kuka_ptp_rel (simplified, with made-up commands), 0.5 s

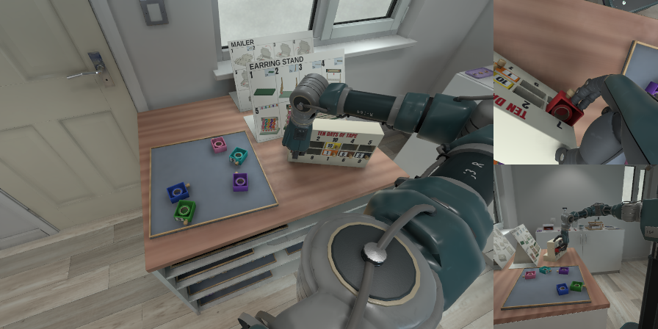R joints 83 109 -92 111 -104 73 62, 319 -585 956, 43 -66 -62, -33 53 -78, 64, tips 15 8 124, 24 86 125, 6 87 125, -10 40 66, -22 39 60. Torso joints 702. Base. Head -50 48. Camera 100 -65 1422, 43 -51 -74, -77 -64 0

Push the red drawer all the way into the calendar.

PTP_REL {A1 -0.16, A2 0.21, A3 0.06, A4 0.48, A5 -1.04, A6 -0.39, A7 0.57}
GRIP(47.4)
SET_thumb({thumb_x 0.5, thumb_y 0.5, thumb_z 1.0})
SET_middle({middle_x -0.3, middle_y -2.2, middle_z -0.1})
